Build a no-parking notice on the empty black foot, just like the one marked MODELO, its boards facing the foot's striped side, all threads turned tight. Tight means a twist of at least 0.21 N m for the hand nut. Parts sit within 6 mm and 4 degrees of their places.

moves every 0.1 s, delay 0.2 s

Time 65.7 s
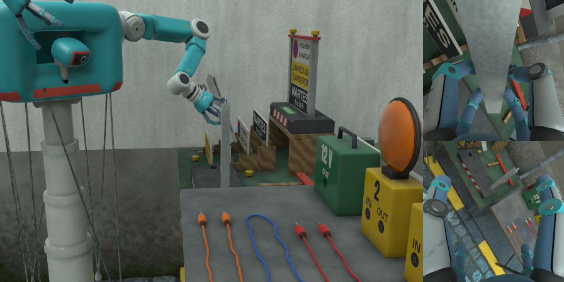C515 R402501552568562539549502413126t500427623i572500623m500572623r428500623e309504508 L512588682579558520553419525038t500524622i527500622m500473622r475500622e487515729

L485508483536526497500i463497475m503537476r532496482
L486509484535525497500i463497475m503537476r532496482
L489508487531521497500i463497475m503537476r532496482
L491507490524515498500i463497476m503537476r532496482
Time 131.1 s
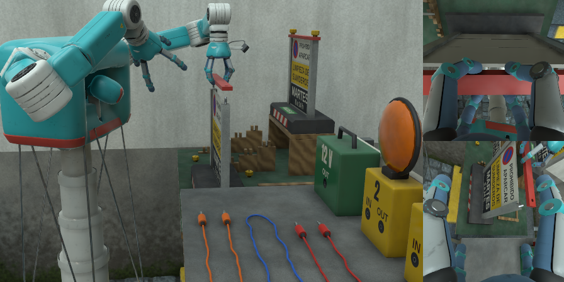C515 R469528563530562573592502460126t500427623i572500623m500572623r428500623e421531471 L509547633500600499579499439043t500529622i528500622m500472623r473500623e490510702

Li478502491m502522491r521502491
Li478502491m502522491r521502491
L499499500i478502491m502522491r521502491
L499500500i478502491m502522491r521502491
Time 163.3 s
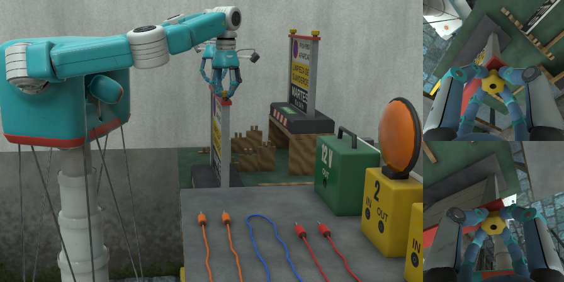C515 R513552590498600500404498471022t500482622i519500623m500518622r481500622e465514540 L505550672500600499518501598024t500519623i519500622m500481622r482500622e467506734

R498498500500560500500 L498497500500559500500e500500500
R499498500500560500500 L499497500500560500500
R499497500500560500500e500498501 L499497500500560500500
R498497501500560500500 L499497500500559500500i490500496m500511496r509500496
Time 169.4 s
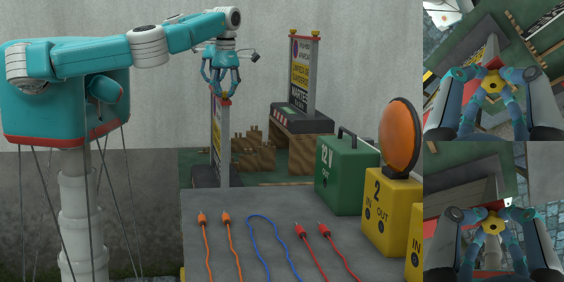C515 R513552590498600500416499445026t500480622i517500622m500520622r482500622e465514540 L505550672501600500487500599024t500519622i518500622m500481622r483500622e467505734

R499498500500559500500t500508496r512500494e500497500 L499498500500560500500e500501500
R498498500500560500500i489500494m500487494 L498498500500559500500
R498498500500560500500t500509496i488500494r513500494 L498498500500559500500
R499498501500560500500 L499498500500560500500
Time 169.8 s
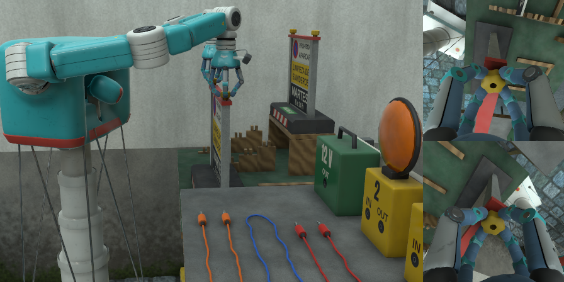C515 R513552590498600500401498515026t500480622i517500622m500520622r482500622e465514540 L505550672500600500557500582024t500519622i518500622m500481622r483500622e467506734

R499498501500559500500m500486494 L499498500500560500500
R499498500500560500500r514500493e499497499 L499498500500560499500
R498498500500560500500i487500494m500486493 L499498500500560500500
R499498500500560500500 L498498500500560500500
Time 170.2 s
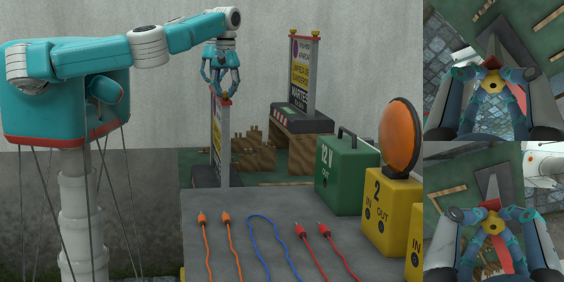C515 R513552590499600500459500591026t500480622i517500622m500519622r482500622e465513540 L505550672500600500600500497024t500519622i518500622m500481622r483500622e468509734

R499498500500559500500 L499498500500559500500e500501501
R499498500500560500500 L499498500500560500500
R498498500500559500500 L499498500500560500500
R498498500501559500500 L499498500500560500500
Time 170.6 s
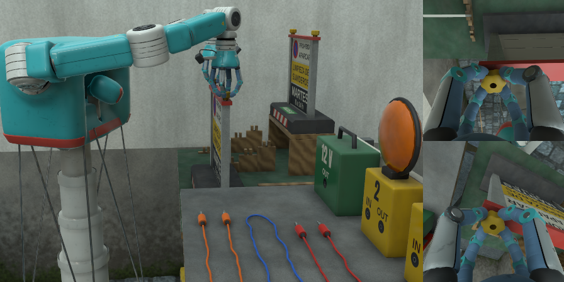C515 R513552590499600499544501590026t500480622i517500622m500519622r482500622e465513540 L505550672500600500561500421024t500519622i518500622m500481622r483500622e469510734

R499498500500560500500e499499499 L499498501500560500500
R499498500500560500500 L499498500499559500500
R499498500500560500500 L498498500500559500500
R499498500500559500500e500498499 L498498500500560500500e500503500
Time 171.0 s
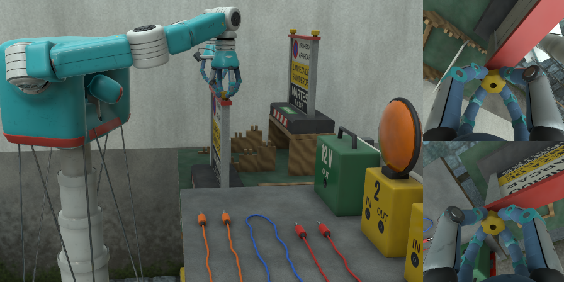C515 R513552590498600499597502522026t500480622i517500622m500519622r482500622e465513540 L505550672500600500477500403024t500519622i518500622m500481622r483500622e469512734

R499498500500559500500 L499498500500560500500
R498498500500560499500 L499498500500560500500
R498498500500559499500t500510495i488500494 L499498500500559500500
R499498500500560500500 L499498500500559500500
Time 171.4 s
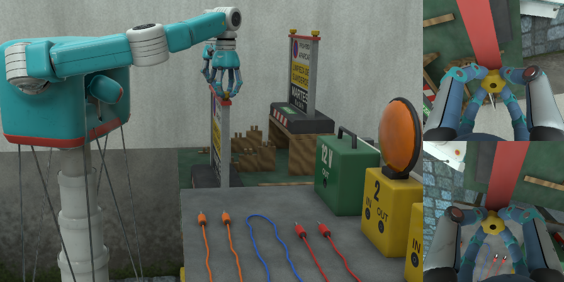C515 R513552590498600500585501448026t500480622i517500622m500519622r482500622e464513540 L505550672500600500415500447024t500519622i518500622m500481622r483500622e470513734

R499498500501560500500t500508497i491500496m500489496r511500496e500497500 L499498500500560500500t500493497i490500496m500511495r510500495e501502500
R499498501500560500500t500502499i497500499m500496499r504500499 L499498500500560500500t500498499i497500499m500504499r504500499
R498498500500556500500t500499500i501500500m500501500r499500500 L498498500500556500500t500501500i501500500m500499500r499500500
R499499500500535500500t500498500i502500500m500502500r498500500 L498498500500535500500t500502500i502500500m500498500r498500500
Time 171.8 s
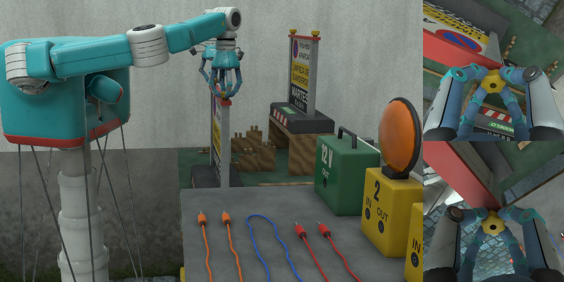C515 R513552590499600500503500400026t500480622i517500622m500520622r482500623e464512539 L505550672500600500409500542025t500519622i518500622m500481622r482500622e471516733

R499499500500509500500t500497500i503500500m500503500r497500500 L499498500500509500500t500503500i503500500m500497500r497500500
R499499500500478500500 L499499500500478500500r497500500
R499499500500453500500i503500500r497500500 L499499500500454500500
R499498500500442499500i503500500r497500500e501499500 L499499500500442500500t500501500i503500500m500498500r496500500
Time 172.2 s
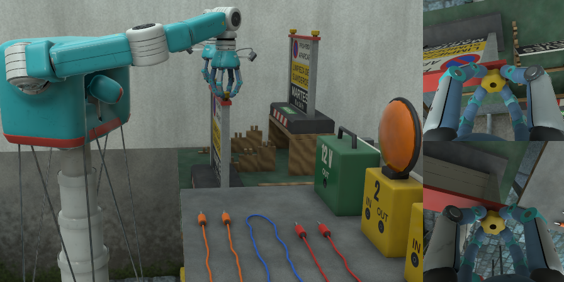C515 R513552590498600500463499407031t500478623i519500623m500522623r480500623e464513539 L505550672500600500433500574030t500522623i521500623m500479623r480500623e471516733

R499498500500441499500i503500500 L499498500500441500500t500501500m500498500
R498498500500440500500 L499498500500440500500e497492501
R499499500500441500500t500499500m500501500r499500500 L499499501500440500500t500501500
R499499501500440500500i501500500r499500500 L499499501500440499500i501500500m500499500r499500500
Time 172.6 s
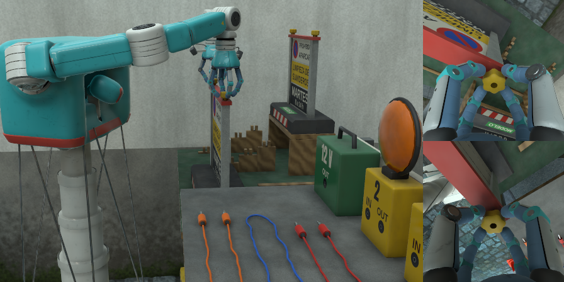C515 R513552590499600500548500413034t500476623i523500623m500523623r476500623e464513539 L505550672500600500400500496034t500524622i524500623m500476623r476500623e470514733

R499499501500440500500m500502500e500498501 L499499500500441499500
R499498500500441500500i501500500 L499498500500441500500
R499498500500441499500 L499498500500440500500
R499499500499440499500 L499498500500440500500
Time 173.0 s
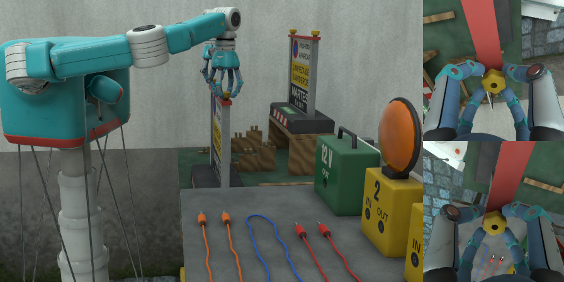C515 R513552590498600500598502482036t500476623i524500623m500525623r475500623e464513539 L505550672501600500440500420036t500524622i525500623m500475623r475500623e469512734

R499499500499440500500 L499499500500441500500
R499498500500440500500 L499499501500441500500e497494501
R499498500500441500500e500497500 L499499501500441499500
R499498500500441500500 L499498500500440499500
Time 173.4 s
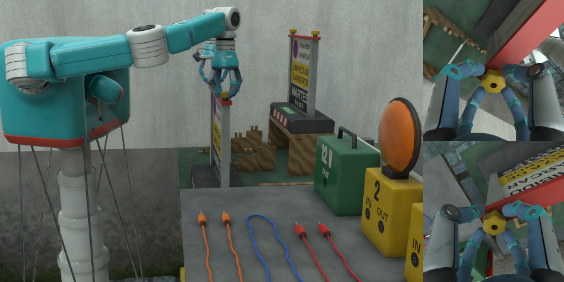C515 R513552590499600500576501565036t500475623i525500623m500525623r475500623e465514539 L505550672500600500524500403036t500524622i525500623m500475623r475500623e469510734

R499498501500440500500 L499498500500440500500
R499499501500440500500 L499499500499440500500
R499499500500441500500 L499499500500440500500
R499499500500440499500e501499500 L498498500500440500500
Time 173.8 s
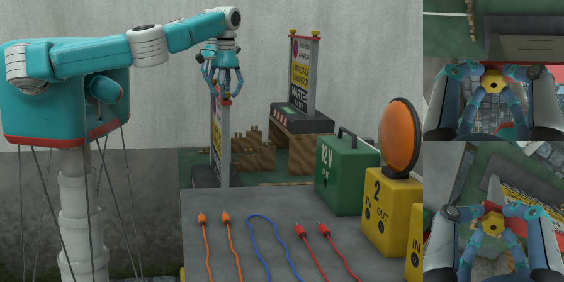C515 R513552590498600500498500600036t500475623i525500623m500525623r475500623e465514540 L505550672500600500591500457036t500524622i525500623m500475623r475500623e468509734

R499499500500440499500 L499498500500441500500
R499498500500440499500 L499499500500440500500e498494500
R499499500499441500500 L499499500500441500500
R499498500499441500500 L499498500500441500500
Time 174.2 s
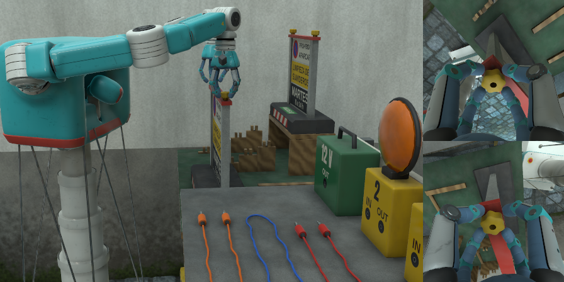C515 R513552590499600500421499561036t500475623i525500623m500525623r475500623e465514539 L505550672500600500590500543036t500524622i525500623m500475623r475500623e468507734

R499498500500440500500t500503500i497500500m500497500r504500500 L499499501500440500500t500497500i497500500m500503500r504500500
R499498500500440500500t500504500i496500500m500496500r505500500e499498498 L499499501500440500500i496500500m500504500
R499499500500445500500 L499498500500445500500t500497500r504500500
R499498500500465500500t500504500i496500500m500496500r504500500 L499498500500465500500t500497500i496500500m500504500r504500500
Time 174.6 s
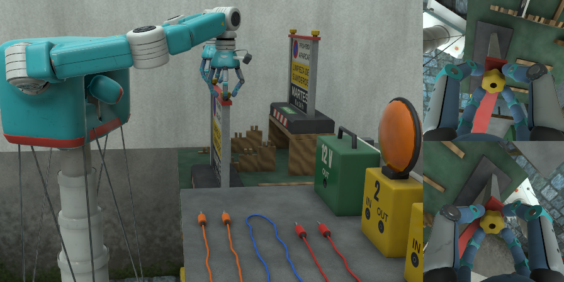C515 R513552590498600500403498478034t500477623i524500623m500524623r477500623e465514540 L505550672500600500523500597033t500523622i524500623m500476623r476500623e467506734

R499499501500487500500t500501500i498500500m500498500r501500500 L499499500500487500500t500500501i500500501m500501500r501500500
Rt500503499i495500498m500495498r506500498 Lt500498499i495500498m500505498r505500498
Rt500506497i490500495m500491496r511500495 Lt500494497i489500495m500510495r511500495
Ri489500495m500491496r512500495 Lt500491495i484500492m500514493r516500492
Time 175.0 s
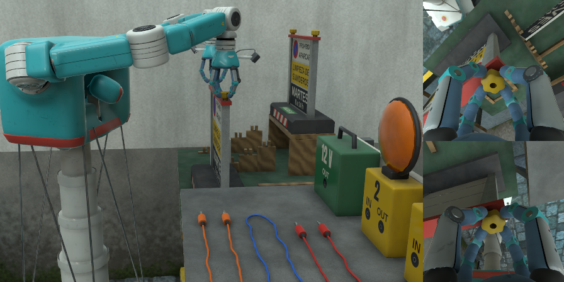C515 R513552590498600500420498440027t500480623i521500623m500520623r479500623e465514540 L505550672500600500481500598028t500521623i522500623m500480623r479500623e467505734

hold
Rr511500495 L499498500t500493497
Rt500506498i489500496 L499499500m500511495
Rm500493497r512500495
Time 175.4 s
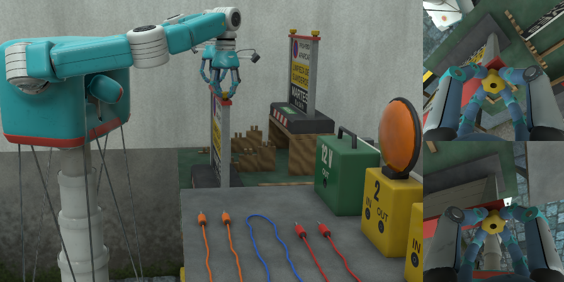C515 R513552590498600500420498440023t500481622i520500622m500517621r481500623e465514540 L505550672500600500481500598022t500518621i519500622m500483621r481500622e467505734

Rt500506497i489500495
Ri488500495m500492497
Rm500492496r513500494
R499498500500513500500t500507497i488500494 L499498500500513500500
R499498500500536500500m500491496 L499498500500536500500
R499498500500553500500i487500494r514500493 L499499500500553500500
R499498500500559500500e500498499 L499499500500559500500e500501500
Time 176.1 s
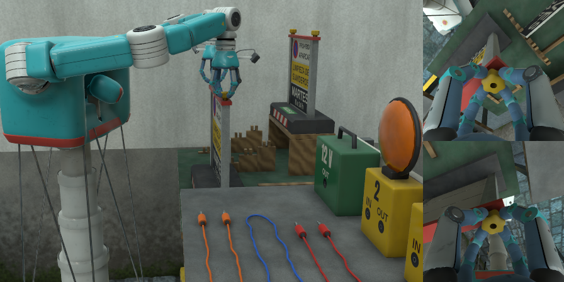C515 R513552590498600500412498452022t500481622i520500622m500517621r481500623e465514540 L505550672500600500496500600022t500518621i519500622m500483621r481500622e467505734

R499498500500559500500t500508496 L499499501500560500500
R499498500500560500500m500490495 L499498501500560500500
R499498500500560500500 L499499500500559500500
R499498500500559500500i486499494r515499493 L499499500500559499500
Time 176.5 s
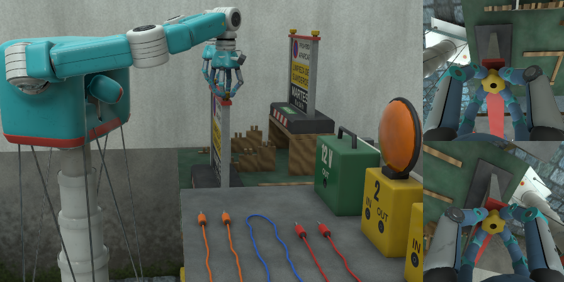C515 R513552590498600500407498536022t500481622i519500622m500517621r481500622e465514540 L505551672500600500574500568022t500518621i519500622m500483621r481500622e467506734

R498498500500560500500e499497498 L499498500500560500500
R498498501500560500500 L499499500500561500500
R499498500500559500500 L499499500500560500500e500501500
R499498500500560500500 L499499500500560500500
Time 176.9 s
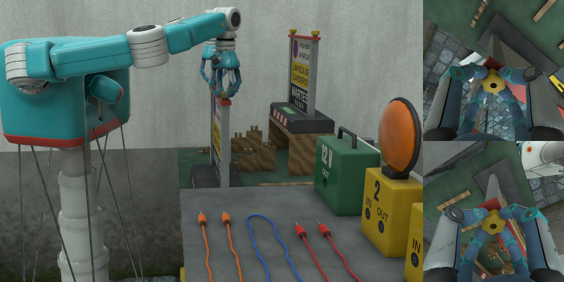C515 R513552590499600500469500595022t500481622i519500622m500517621r481500622e465514539 L505551672500600500599500486022t500518621i519500622m500483621r481500622e468509734

R499498500500560500500 L499499500500560500500
R499498500500560500500 L499499500500560500500
R499498500500560500500e500499500 L499499500500560500500
R499498500500559500500 L499499500500559500500
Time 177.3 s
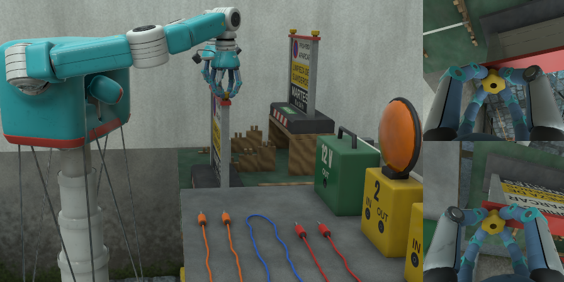C515 R513552590499600500554501584022t500481622i519500622m500517621r481500622e465514539 L505551672500600500551500414022t500518621i519500622m500483621r481500622e469510734

R499498500500560500500 L498499500500559500500
R499498501500560500500e499498500 L498499500500560500500
R499498501500559500500 L499499500500560500500
R499498500500560500500 L499499500500560500500
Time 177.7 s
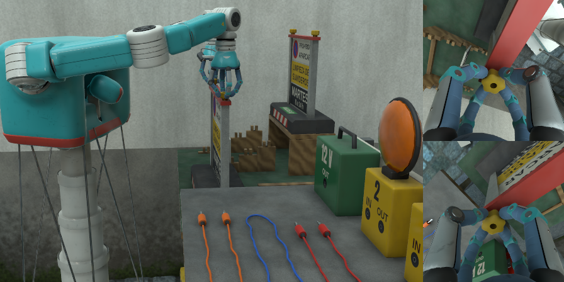C515 R513552590498600499600502501022t500481622i519500622m500517621r481500622e465513540 L505551672500600500456500410022t500518621i519500622m500483621r481500622e469512734

R498498500501560500500 L499499500500559500500
R499498500500559499500i486499493r515499492e500498498 L499499500500559500500e500501499
R499498500500559500500i486499493r515499492 L499499500500560500500
R499498500500560500500i486499493r515499493 L499499501500560500500
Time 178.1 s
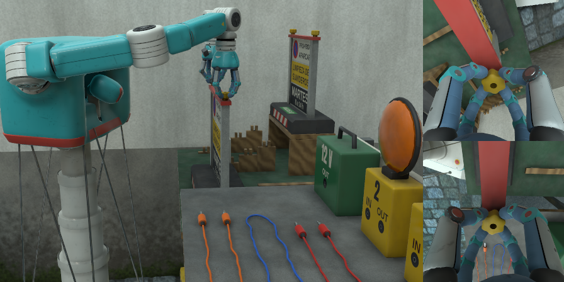C515 R513552590499600500564501423022t500482622i519500622m500517621r481500622e464513539 L505551672500600500403500477022t500518621i519500622m500483621r481500622e470514734

R499498500500560500500t500504498i493499497m500495498r508499497 L499499500500559500500t500497499i493500497m500506498r507500497
R499498500500559500500t500501500i500500501m500499500r500500501e499497499 L499499500500559500500t500499500i499500500m500501500r501500500
R498498501500546500500t500499500i501500500m500501500r499500500 L499499500500546500500t500501500i501500500m500499500r499500500
R499499500500523500500t500497500i502500500m500503500r497500500 L499499500500523500500t500503500i502500500m500497500r498500500
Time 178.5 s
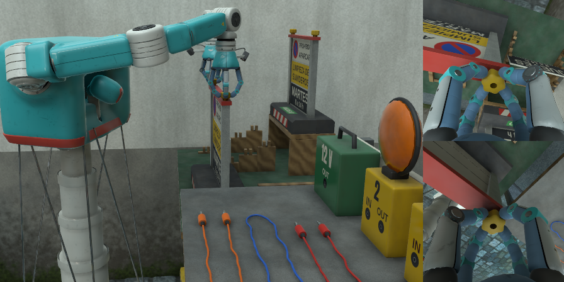C515 R513552590498600500481500402023t500481622i520500623m500518621r480500623e464513539 L505551672500600499421501561023t500519622i520500622m500482622r480500622e470516734

R499499500500493500500i502500499 L499499500500494500500
R499499500500464500500 L499499500500464500500
R499498500500447500500t500499500i502500500m500502500r497500500 L499498500500446500500i501500500
R499498500500441500500t500499501m500502501 L499498500500441500500t500501500i502500500m500498500r498500500
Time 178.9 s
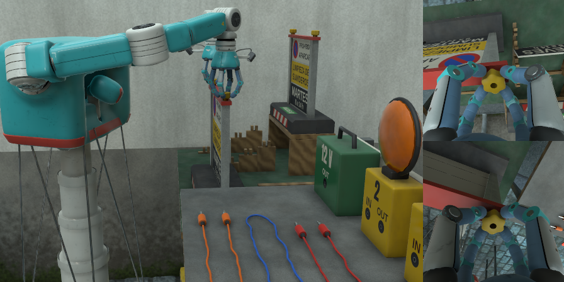C515 R513552590498600500486500401029t500478622i522500622m500520621r478500623e464513539 L505551672500600500418500557029t500521622i522500622m500480622r478500622e471516733

R499499500500440499500t500498501i502500501m500503501 L499498501500441500500e497492501
R499499501500441499500m500503501 L499499501500441500500
R499498500500441500500r499500500e499498499 L499498500500441500500t500501501m500498501
R499499500500440500500t500499500m500502501 L499499500500440500500t500502501i501500501m500498501r499500501
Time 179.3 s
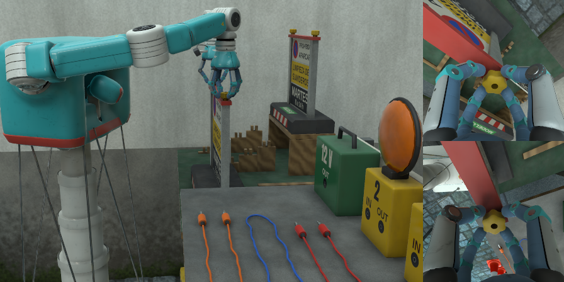C515 R513552590499600500567501426033t500476623i524500623m500523622r476500623e465514539 L505551672500600500404500474031t500522622i524500622m500478622r477500622e470514734

R499499500500440500500t500499500 L499499500500440500500t500502501m500498501r499500501
R499499500499441500500t500499500 L499499500500441500500m500498501r499500501
R499498501499441500500 L499498500500441500500i501500500r499500500
R499498501500440500500i501500500e500498500 L499498501500440500500t500501500e497494501
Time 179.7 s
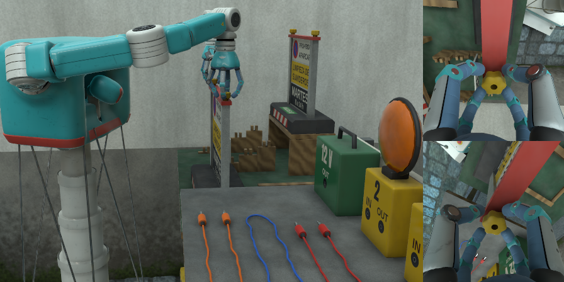C515 R513552590499600500600501505036t500475623i524500623m500525623r475500623e465514539 L505551672500600500459500409035t500524623i525500623m500476623r475500623e469512734

R499499500500440500500 L499498500500440499500
R499498500500441500500 L499499500500440499500
R499499500500441500500 L499499500500441500500
R499499500500440500500 L499499501500441500500
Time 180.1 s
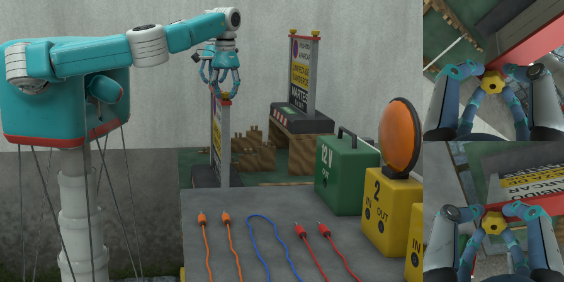C515 R513552590498600500559501580036t500475623i525500623m500525623r475500623e465514540 L505551672501600500546499411036t500525623i525500623m500475623r475500623e469510734

R499499500500440500500e500498499 L499499500500440500500e498495500
R499498501500441500500 L499498500500440500500
R499497500500441499500 L499498500500441500500
R499499500500440499500 L499499500500441500500
